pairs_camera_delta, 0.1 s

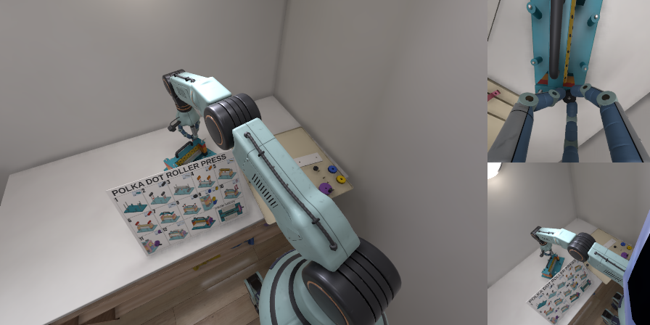R -226 -122 843, 0 59 81, -51 -70 51, 15, tips 0 -14 146, 15 3 146, -10 12 146. Base. Head -26 54. Camera 732, 0 -58 -81

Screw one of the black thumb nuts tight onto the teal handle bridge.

position x=+0 y=+0 z=+0 rotation rx=+0.0 ry=+2.3 rz=+3.2 grip=-3 thumb thumb_x=+2 thumb_y=+19 thumb_z=-11 index index_x=-33 index_y=+3 index_z=-17 middle middle_x=+14 middle_y=-30 middle_z=-17 | base forward=+0 left=+0 turn_left=+0.0
